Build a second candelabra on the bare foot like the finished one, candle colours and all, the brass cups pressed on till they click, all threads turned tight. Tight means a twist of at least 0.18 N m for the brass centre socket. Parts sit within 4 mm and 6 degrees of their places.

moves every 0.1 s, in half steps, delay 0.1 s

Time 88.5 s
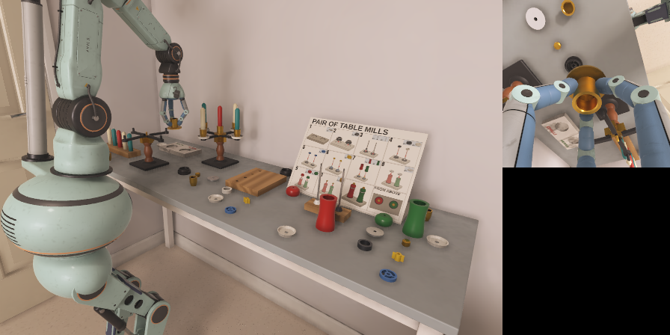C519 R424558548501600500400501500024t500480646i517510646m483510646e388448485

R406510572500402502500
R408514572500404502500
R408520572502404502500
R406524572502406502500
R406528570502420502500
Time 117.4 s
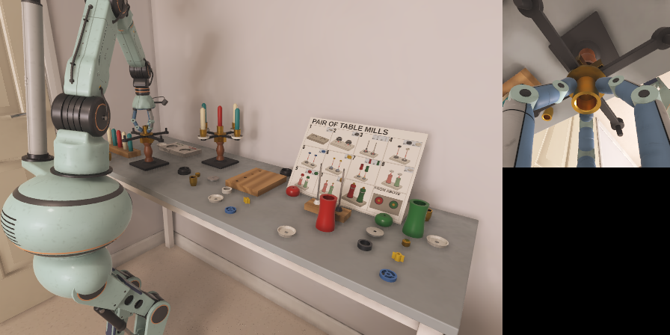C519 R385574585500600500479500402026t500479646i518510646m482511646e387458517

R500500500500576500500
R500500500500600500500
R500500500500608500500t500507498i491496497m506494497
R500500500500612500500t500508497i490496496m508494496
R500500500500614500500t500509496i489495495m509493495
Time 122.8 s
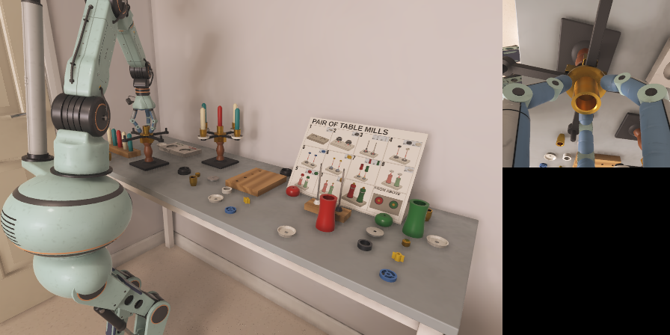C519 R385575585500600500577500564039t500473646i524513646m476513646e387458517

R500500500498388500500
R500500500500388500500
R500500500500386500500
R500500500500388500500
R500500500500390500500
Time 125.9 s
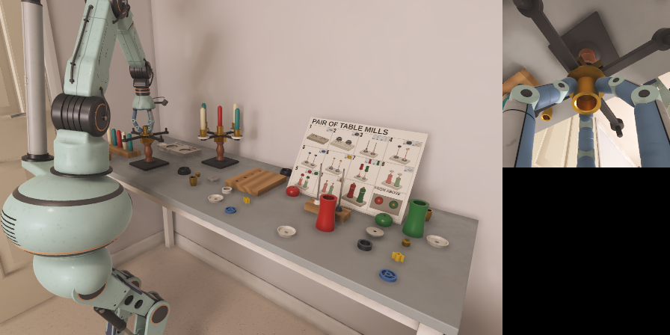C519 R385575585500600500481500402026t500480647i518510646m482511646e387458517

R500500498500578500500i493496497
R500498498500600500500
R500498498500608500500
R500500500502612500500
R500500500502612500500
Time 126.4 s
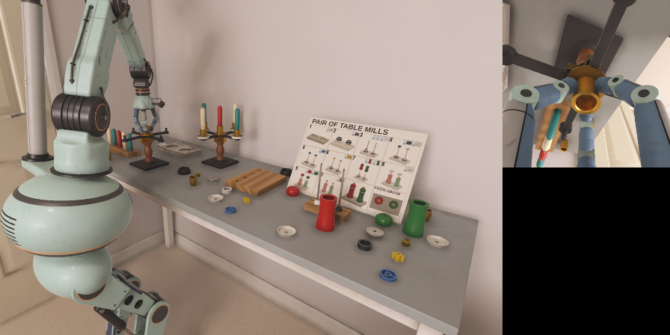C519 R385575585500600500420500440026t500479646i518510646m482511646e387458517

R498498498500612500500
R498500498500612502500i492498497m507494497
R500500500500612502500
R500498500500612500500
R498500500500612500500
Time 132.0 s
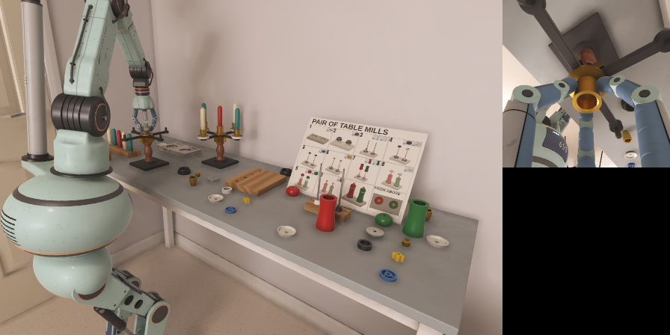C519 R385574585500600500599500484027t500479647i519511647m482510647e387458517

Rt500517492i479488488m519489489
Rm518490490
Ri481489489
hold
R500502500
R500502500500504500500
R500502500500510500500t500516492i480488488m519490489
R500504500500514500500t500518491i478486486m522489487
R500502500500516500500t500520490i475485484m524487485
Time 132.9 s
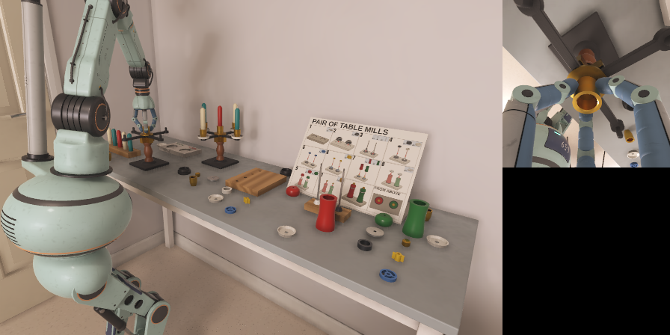C519 R385575585500600500598500481024t500481646i518510646m483510645e387458517

R500502500500518500500t500521489i473485483m524486485
R502502500500518500500
R502502502500518500500i472487483m523485485
R502502502500518500500
R502504502500518500500i471489482m522483485
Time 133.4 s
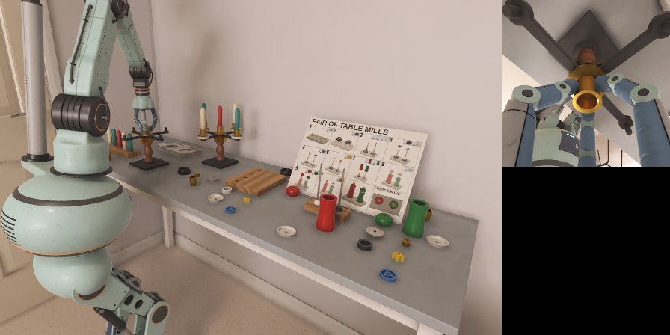C519 R385575585500600500594500466023t500481646i519508646m485511645e387458517

R502504502500520500500
R502502502500520500500
R502502502500518500500i471490483m521482485
R502504502500518500500
R502504502500520500500i470491482m520481485
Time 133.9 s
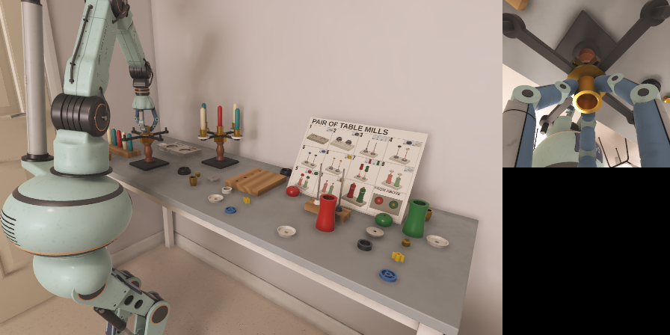C519 R385575585500600500587500451023t500482646i519508646m485512645e387458517

R502502502500520500500
R502502502500516500500
R502504500500514500500
R502504500500510500500i469492483m520480485
hold
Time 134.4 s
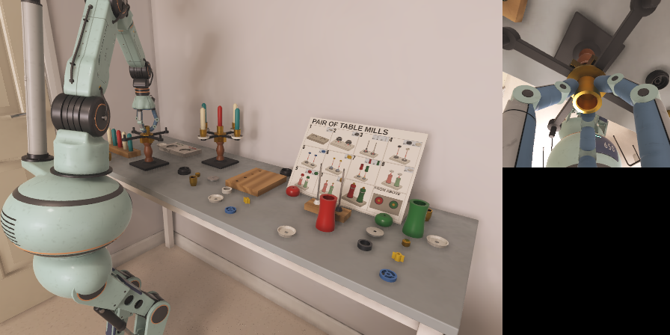C519 R385575585500600501579501439023t500482646i519508646m485512645e387458517

hold
R502502500498506500500t501521489i469493483m519479485
R502502500498510500500
R502504500500514500500t501521489i468494482m519478485
R502504500500520500500
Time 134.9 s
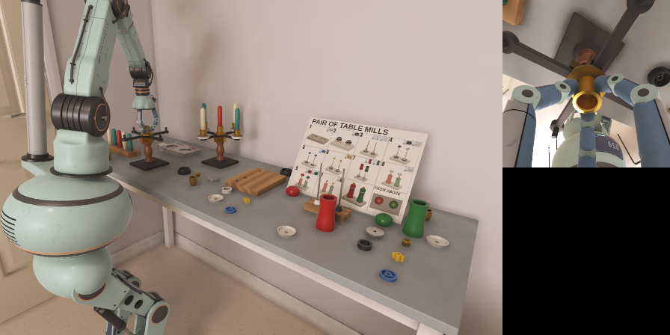C519 R385575585500600500577500436023t500481646i519508646m484511645e387458517

R502504500500522500500
R502504500500520500500
R502504500500520500500
R502504500500520500500
R502504500500518500500t501521489i469494483m519477484
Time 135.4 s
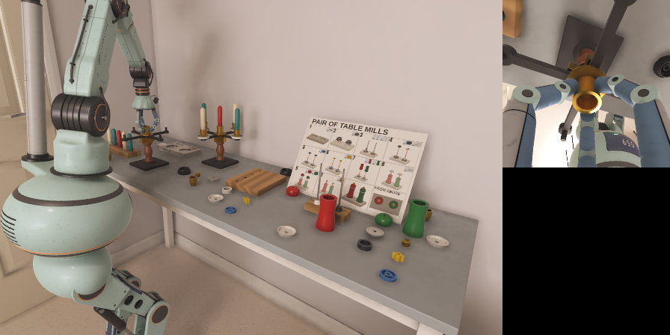C519 R385575585500600500565501424023t500481646i518509645m484511645e387458517

R502504500500514500500
Rt501521489i468495483m518475484
hold
R502502500498504500500
Rt501521489i468496483m517474484
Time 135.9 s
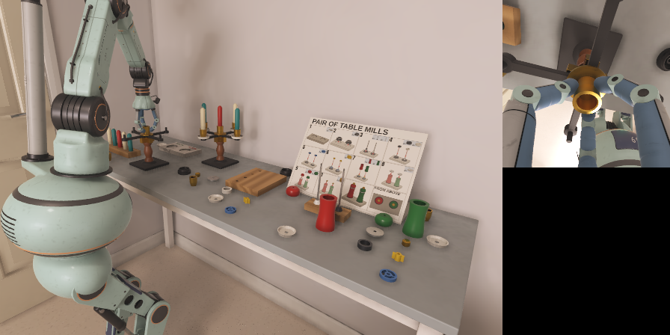C519 R385575585500600501559501419023t500481646i518508645m485512645e387458517

R502504500500504500500
hold
Rt501521489i468497482m517473483
Rt501516492i475494487m516480487
Rt500506498i491499497m505493497
Rt500499500i501501500m499500500
Rt500497500i502502500m497501500
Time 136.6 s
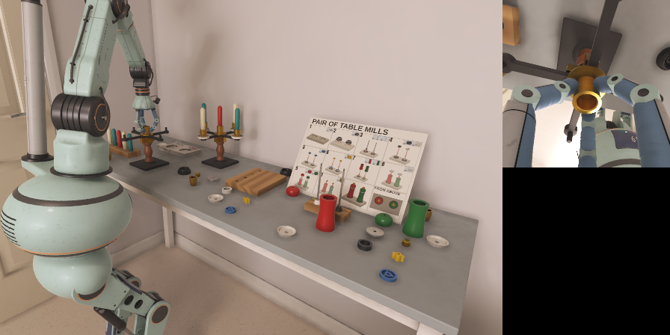C519 R385575585500600500559500419024t500480646i519507645m485513645e387458517

Rt500496500i504503500m496501500
R500502500t500492500i506506501m492502501
Ri504505501m492501501
Rt500496500m495500501
R500496500
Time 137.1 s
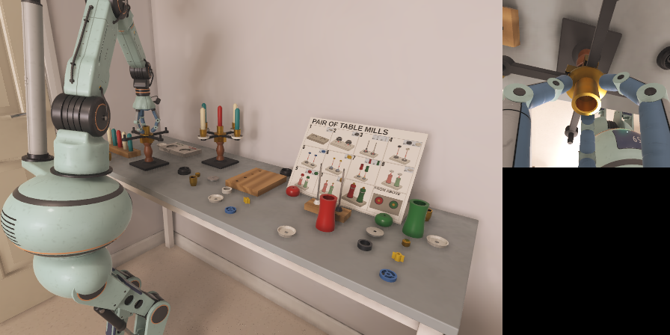C519 R385575585500600500558500418039t500472646i524513646m477515646e387458518

R500478500
R498460498
R498452498
R500456500
R500474502
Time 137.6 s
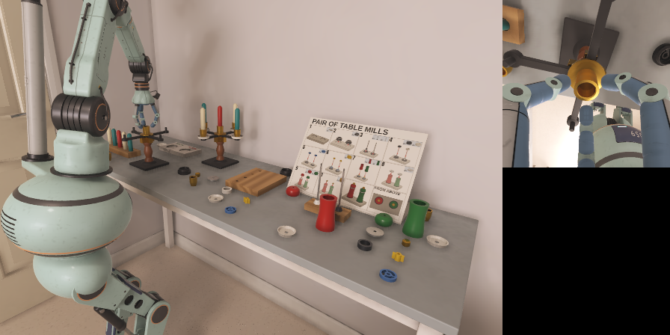C519 R385568585500600500558500418042t500471646i525514646m475515647e387456514

hold
R500500500
hold
R502498498t500494500i506504500m495503500
R511490489t500486500i513508500m488507500
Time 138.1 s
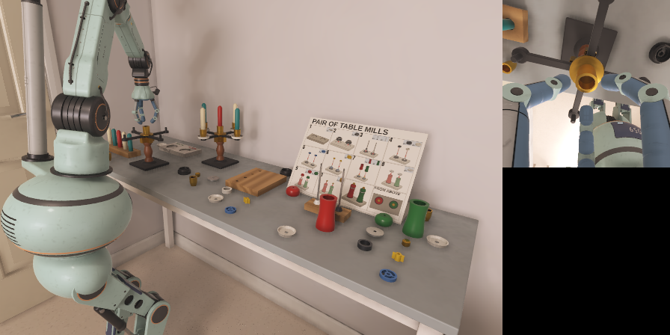C519 R385564585500600500558500418042t500471646i525514646m475515647e387455512

R526484475
R550482454
R575484435
R589492421500498500500
R594502412
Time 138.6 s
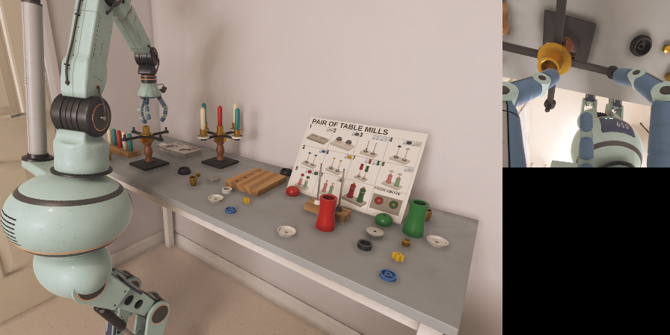C519 R398561574499600501558501418070t500457646i537521646m463521647e389452503

R595514408498498498500
R593524411
R593536409498498498500
R591544409
R586550413498498498500
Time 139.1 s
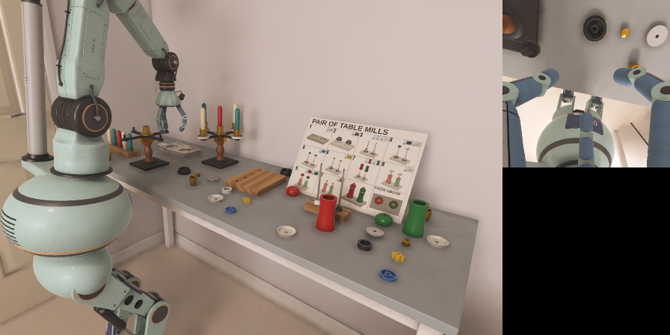C519 R422567549499600501559501419070t500457646i538522646m463522647e390449491

R584556412
R584558414498498500500
R584560412
R582562412498498498500
R580564412
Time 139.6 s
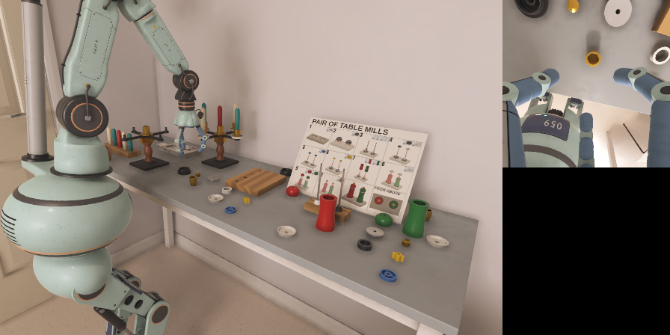C519 R445582526499600501560502420070t500457646i538522646m463522647e399451494

R580566412498498498500
R580566414
R575562419498498498500
R568556426
R550546444
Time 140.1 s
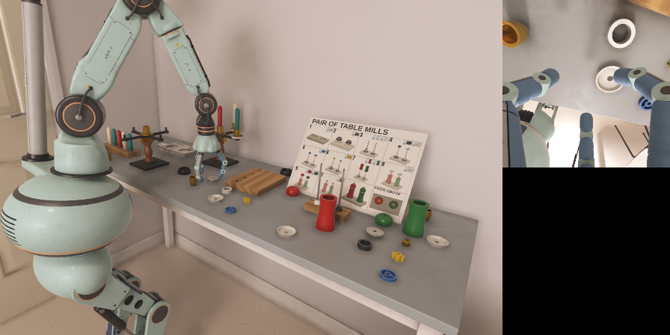C519 R465598504499600501562501421070t500457646i538522646m463522647e421460495

R533532462
R517514482
hold
R502502500
hold
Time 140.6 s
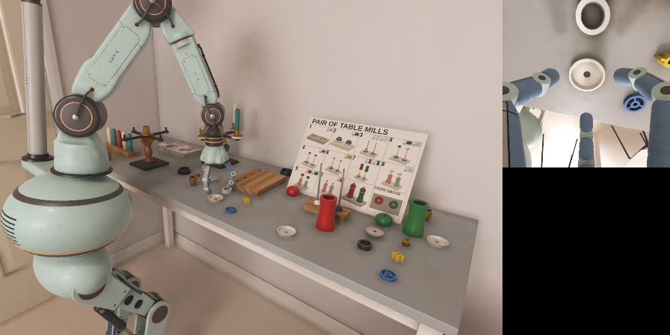C519 R471604497500600500562500421070t500457646i538522646m463522647e430465493

R500502500t500501500i499500500m501499500
R500514500t500506499i493496499m507496498
R502528500t500501500i499499500m501499500
R502540500t500507499i491494498m509495498
R502542500t500498501i502501501m498501501
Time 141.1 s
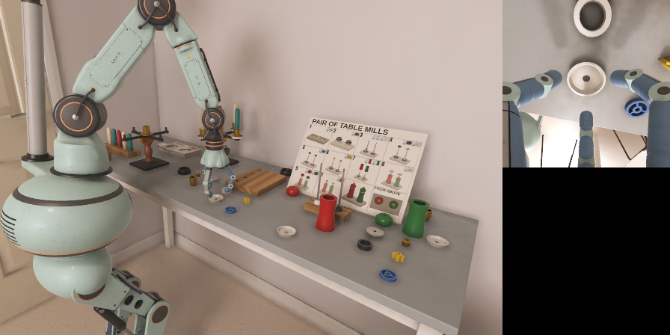C519 R472608497500600500562500421063t500460646i534520646m466519646e433467494

R500534500i502501501
R500520502
R500510500t500499500
hold
Ri501501500
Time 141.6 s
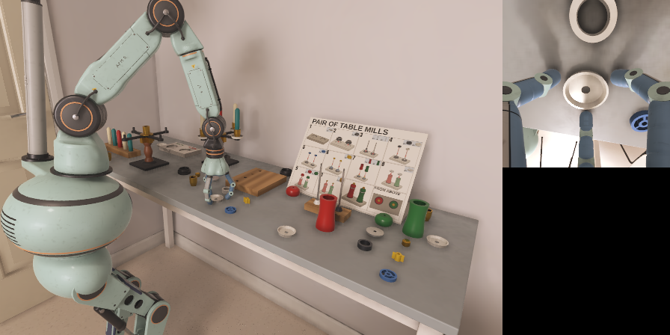C519 R472614497500600500562500421065t500459647i535520647m466520646e438471495

Rm498501500
Rt500505500i496498500m504498500
hold
Rt500505500
Rt500505500i496498500m504498500
Rt500505500i496498500m504498500
Rt500505500i496498500
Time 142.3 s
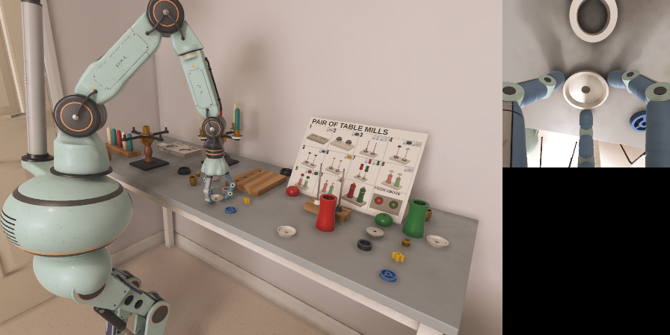C519 R472614497500600500562500421056t500464647i531518646m469518646e438471495

R500504500t500506500i496498500m504498500
Ri496498500m504498500
R500504500t500501499i499500500m500500501
Rt500504499i495497499m504497499
Rt500508497i491495497m508495497
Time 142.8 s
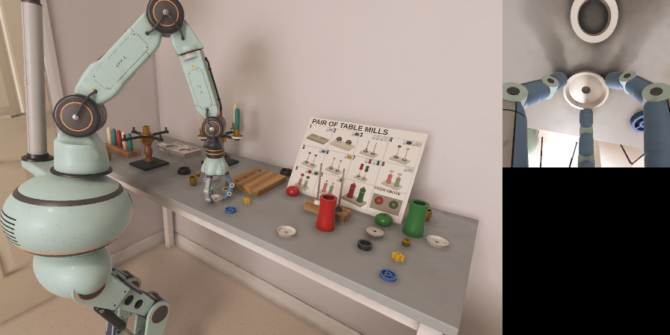C519 R472614497500600501562500421051t500466647i529517647m471517647e438471495

Rt500510497i488493496m511494496
R500500500
R498486502
R493464505
R481436518
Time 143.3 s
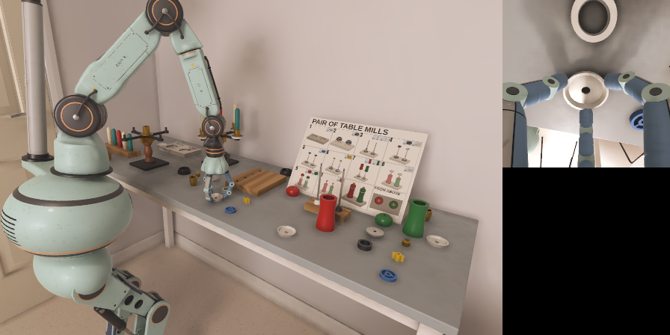C519 R471612497500600500562500421048t500468646i527516646m472516646e437471495

R467416532500498500500
R454408542
R441408551500498502500
R428418559500498502500
R415432563500498502500
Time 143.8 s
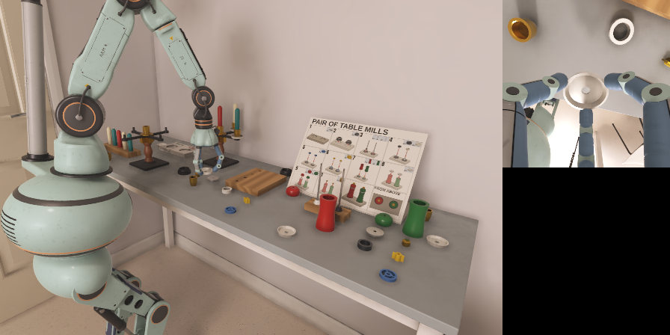C519 R460589508501600500563500422048t500468646i527516646m472516646e415457494

R407442564500498502500
R402448566500496502500
R400454565
R398460565502498502500
R397464565502498502500
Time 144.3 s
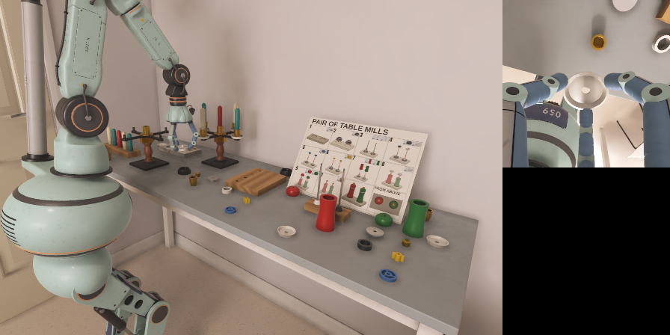C519 R434575525501600499565499424048t500468646i527516646m472516646e392449487

R394466567502496502500
R392470566
R391476564502498502500
R387482560502498502500
R385488557
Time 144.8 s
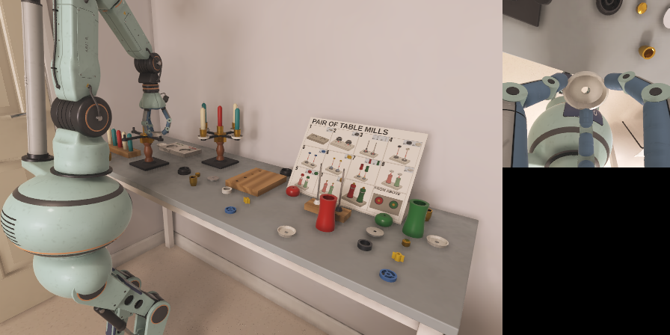C519 R406566542502600500567498426048t500468646i527516646m472516646e385447480

R382496555501496504500
R380504553
R387512543
R398518535
R424518524500498502500
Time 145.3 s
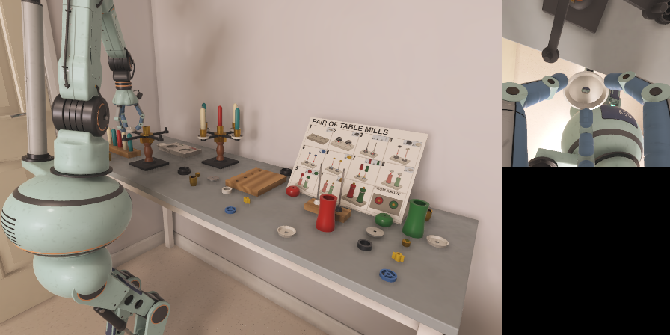C519 R376567555501600500568499427048t500468646i527516646m472516646e386448488

R447514517m511495497
R473510508
hold
R500500500502500502500
hold
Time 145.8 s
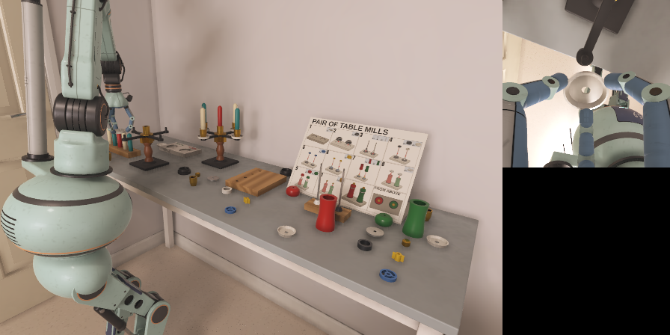C519 R367569558501600500569499427048t500468646i527516646m472516646e384449496

hold
R501502508
R504504517
R507506525498500500500
R506508527
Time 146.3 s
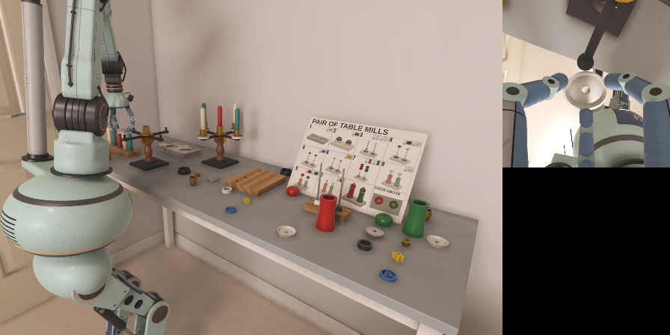C519 R367570560500600500569500428048t500468646i527516646m472516646e384450497

R505510525498500498500
R504512519
R503512510
R502512502
R500512498
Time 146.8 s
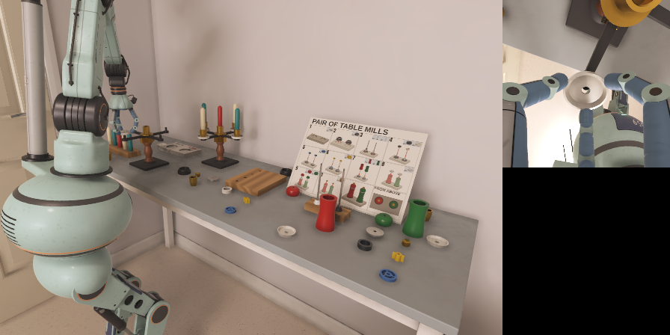C519 R368573565501600499569498427048t500468646i527516646m472516646e383452503

R500514500
R500514500
R500516500
R500514500
R500512500
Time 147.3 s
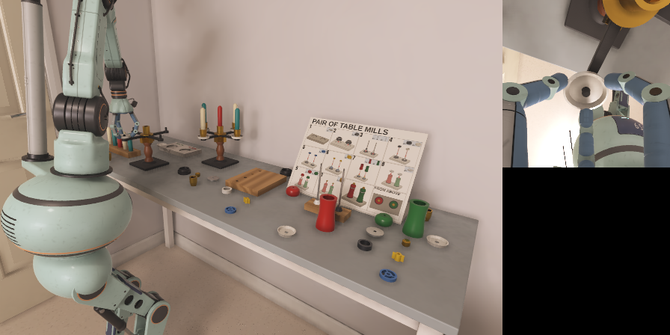C519 R368577565501600499569498427048t500468646i527516646m472516646e383453506

hold
R500502500
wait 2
Rt500504499i495497498m506497498
Rt500499500i499500500m501500500
Rt500498500i502501500m498501500
Rt500496500i503502500m496502500
Rt500491500i509505500m491505500
hold
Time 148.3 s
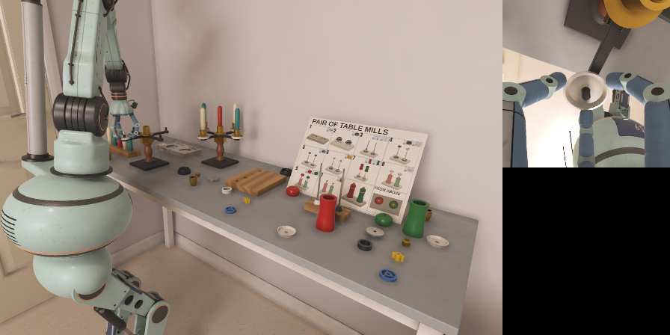C519 R368578565501600499569498427053t500465646i529517646m470517646e383453507

hold
hold
Ri501500500
hold
R500490500
R500472500
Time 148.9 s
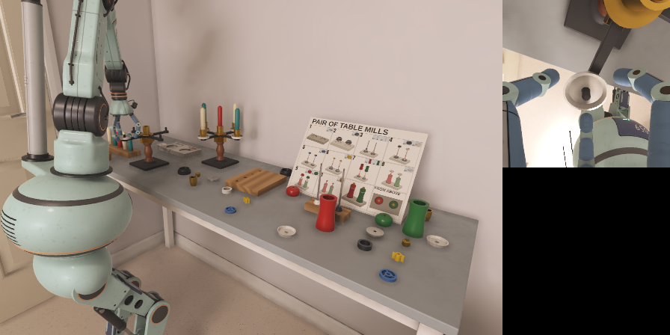C519 R368578565501600499569498427070t500457646i537521646m463522646e383453507

R509456495
R522450487
R548454470
R579466450498498500500
R599478437498494500500
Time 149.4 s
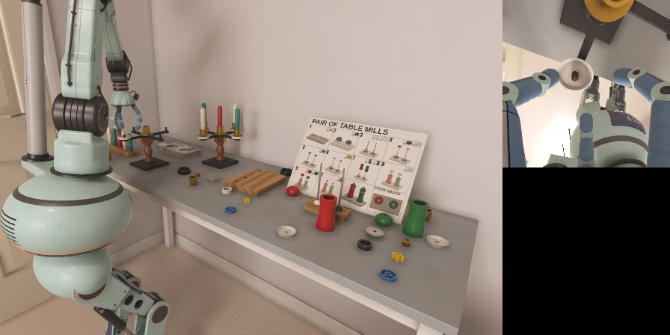C519 R374567561501600499569499427070t500457646i537521646m463522646e385450496

R610486432500492500500
R612494430500490498500
R615500427498488498500
R613504426498488498500
R611508426498488498500
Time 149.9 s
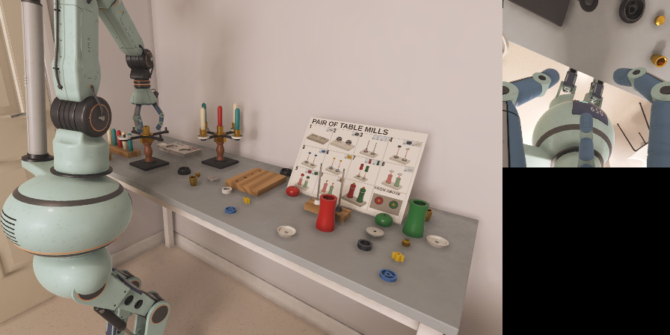C519 R402564543500600499574499433070t500457646i537521646m463522646e385447478

R609512424498488498500
R609516424498488498500
R609520422498488498500
R609524422498486498500
R607526421498486498500
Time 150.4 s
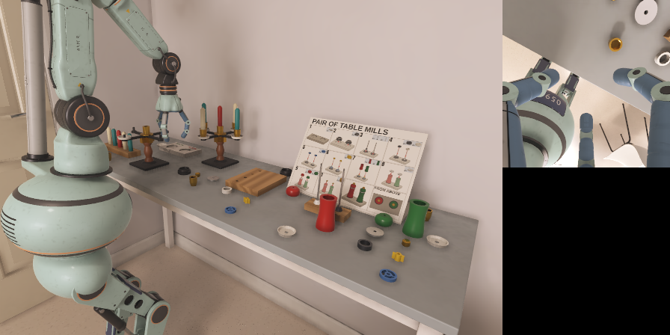C519 R431567523500600500581500442070t500457646i537521646m463522646e383447480

R606528419498488498500
R604530419498488498500
R604532417496488497500
R604534419496488497500
R603536421498488498500
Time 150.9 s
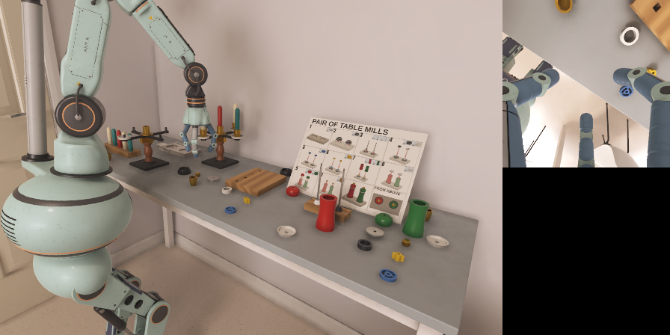C519 R459574502500600500587500451070t500457646i537521646m463522646e400450487

R602538419498488500500
R602540417498488500500
R602540419498488498500
R600540418498488498500
R598542418498488498500
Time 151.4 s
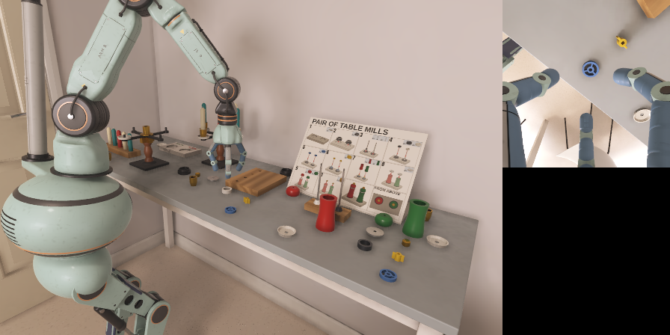C519 R486584480500600500592501461070t500457646i537521646m463522646e425460484

R598546418500488500500
R598548418500488500500
R598548418498488498500
R593546422498490498500
R586544427498492498500
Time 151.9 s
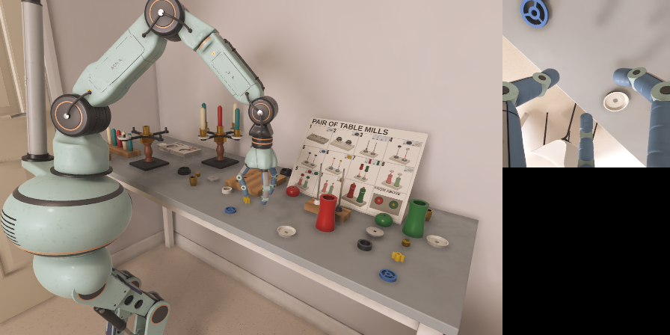C519 R512595458499600501596501472070t500457646i537521646m463522646e447477472

R573540439
R552532457
R529520476
R511510491
R502504498
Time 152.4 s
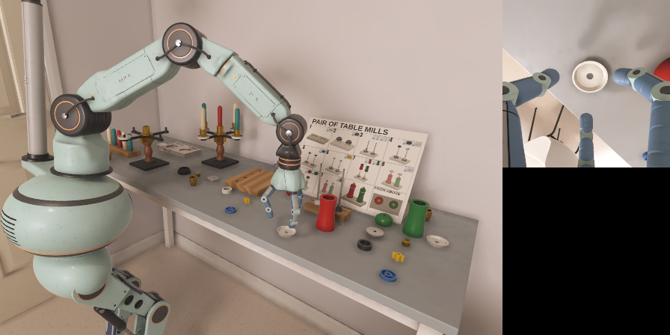C519 R528603444499600500597501475070t500457646i537521646m463522646e459493463

hold
hold
R502514502t500503500i496498500m503498500
R506528503t500509499i488493498m511493498
R506538503t500504499i494497499m505497499
